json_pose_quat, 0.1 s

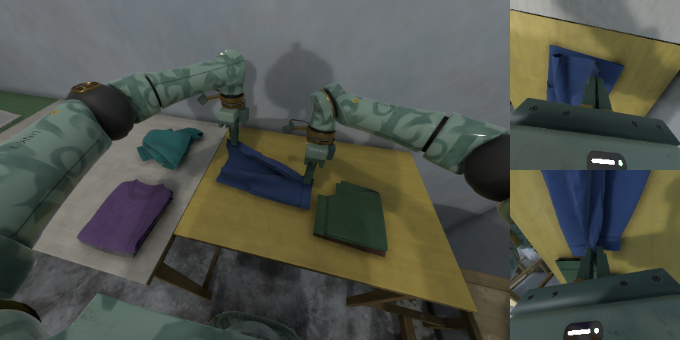R 532 -65 837, -29 0 -96, 95 -8 -29, 7. L 617 179 861, -14 0 -99, 99 -7 -14, 2. Base. Camera 187 17 1263, 62 14 -77, 21 -98 0
{"right": {"position": [0.532, -0.065, 0.837], "rotation": [0.101, -0.728, -0.669, 0.108], "gripper": 0.007}, "left": {"position": [0.617, 0.179, 0.861], "rotation": [0.045, -0.731, -0.679, 0.052], "gripper": 0.002}, "base": [0.000, 0.000, 0.000]}

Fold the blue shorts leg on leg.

{"right": {"position": [0.537, -0.065, 0.828], "rotation": [0.106, -0.727, -0.668, 0.116], "gripper": 0.008}, "left": {"position": [0.625, 0.178, 0.846], "rotation": [0.046, -0.734, -0.676, 0.052], "gripper": 0.001}}
